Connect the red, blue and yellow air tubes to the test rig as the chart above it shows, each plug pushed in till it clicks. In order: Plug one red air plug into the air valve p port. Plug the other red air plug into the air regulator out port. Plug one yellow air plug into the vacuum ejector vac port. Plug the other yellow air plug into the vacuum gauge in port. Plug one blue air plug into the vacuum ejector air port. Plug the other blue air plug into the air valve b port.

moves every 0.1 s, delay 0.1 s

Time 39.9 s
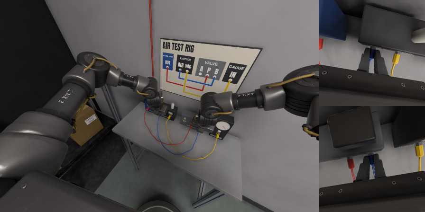C541 R563634351519591538589500454012e593533305 L504634383520591537588500452011e438538347

R500499500 L500497499
R499496499500500500515 L499496499500500500517
R498492496 L498492497
R496487491500500500508 L495488492500500500508
R493477481 L489477483
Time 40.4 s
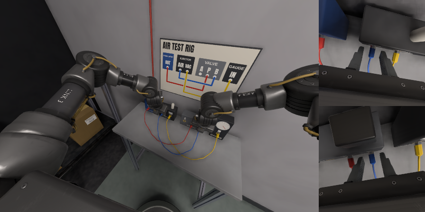C541 R562633351519591538589501454038e593533305 L504632382520591536588500452038e438537347

R489468471500500500508 L481468475500500500508
R488461461 L474462468
R487460456500500500508e493461489 L469461465500500500508
R489462455 L468463466
R490467459499500500508e486460487 L471468469500500500508
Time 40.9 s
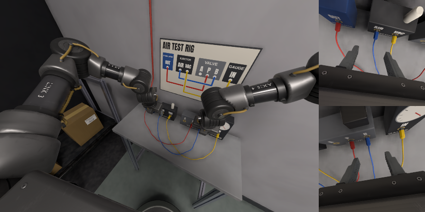C541 R558618337519591538589501454062e593519302 L494618371520591537588500452062e426526343

R493476469e487467488 L478477477
R496484480e490477491 L486484485
R498493490e495491496 L493493493499499501500
hold
hold
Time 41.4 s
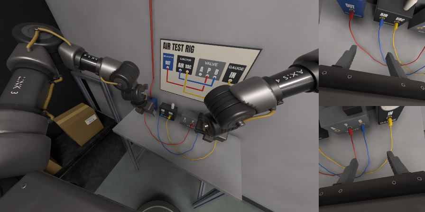C541 R555607323519591538589501454070e588506297 L485607361520591537588500452070e417517339

R501500500
L500499500
hold
hold
hold
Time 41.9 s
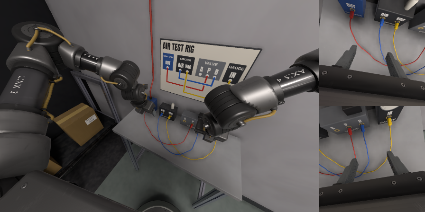C541 R555607323519591537589501454070e589506297 L485607361520591537588500453070e417517339

hold
hold
hold
hold
hold
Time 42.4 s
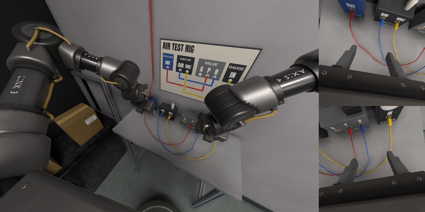C541 R555607323519591537589501454070e588506297 L485607361520591537588500452070e417517338

hold
hold
hold
hold
hold
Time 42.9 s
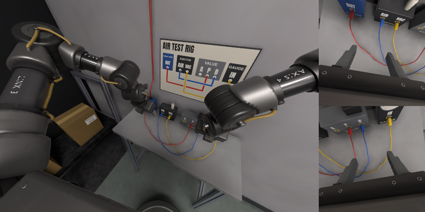C541 R555607323519591537589501454070e588506297 L485607360520591537588500452070e417517338

done
